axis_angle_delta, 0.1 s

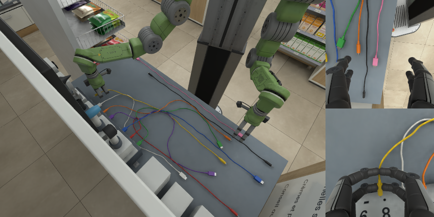R 434 -518 38, -1 1 -100, 49 87 1, 0, tips 19 -7 130, 18 5 130, -18 10 129, -18 -10 129. L 350 237 69, 0 0 -100, -96 26 0, 126, tips 18 74 147, 18 -74 147, -18 -74 147, -18 74 147. Base. Camera 835 13 821, -48 -20 -85, -39 92 1

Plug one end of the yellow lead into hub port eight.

right position: 1.3 -0.4 -1.2; rotation: -0.08 -0.04 1.00 6.4; thumb: 0.0 1.8 -1.5; index: 0.0 -2.8 -2.4; middle: 0.0 -2.7 -2.0; ring: 0.0 2.6 -2.0
left position: 0.0 0.0 0.0; rotation: -0.98 0.21 0.04 0.1
base: 0.0 0.0 0.0
